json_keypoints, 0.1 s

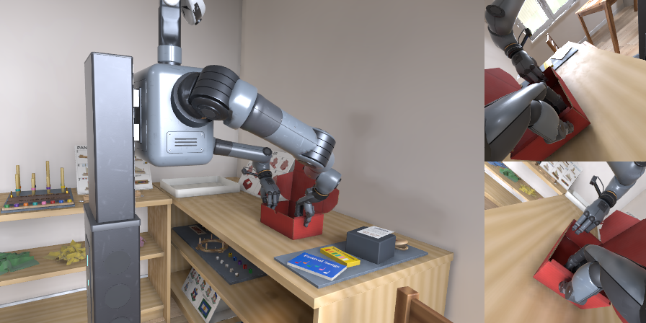R 595 36 820, 1 -1 -100, 3 100 -1, 3, tips 16 40 121, 25 59 123, 6 59 121, -14 42 57. L 572 255 825, 0 1 -100, 5 100 1, 3, tips 16 -34 123, 24 -54 122, 6 -53 124, -14 -43 56. Base. Camera -237 -895 1216, 50 86 -13, 87 -50 3
{"right": {"points": [593.5, 37.4, 940.2, 594.9, 25.0, 820.3, 595.6, 47.7, 820.1], "thumb": [16.4, 39.8, 120.9], "index": [24.6, 58.6, 122.6], "middle": [5.6, 59.4, 121.3], "ring": [-13.5, 42.4, 56.7]}, "left": {"points": [571.8, 253.9, 945.4, 572.5, 266.7, 825.6, 571.4, 243.5, 825.3], "thumb": [16.4, -34.2, 123.1], "index": [24.2, -54.4, 121.9], "middle": [5.6, -53.3, 124.1], "ring": [-13.6, -43.1, 56.5]}, "base": [0.0, 0.0, 0.000]}

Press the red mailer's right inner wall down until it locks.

{"right": {"points": [593.8, 35.9, 925.1, 594.2, 25.2, 805.2, 594.8, 45.2, 805.1], "thumb": [16.9, 43.2, 119.4], "index": [24.6, 57.6, 122.1], "middle": [5.6, 58.3, 120.8], "ring": [-13.4, 42.5, 56.7]}, "left": {"points": [574.6, 252.2, 943.6, 574.5, 262.8, 823.6, 573.5, 242.8, 823.6], "thumb": [21.6, -68.5, 105.4], "index": [23.2, -41.6, 115.9], "middle": [5.6, -35.4, 113.1], "ring": [-13.5, -43.2, 56.5]}}
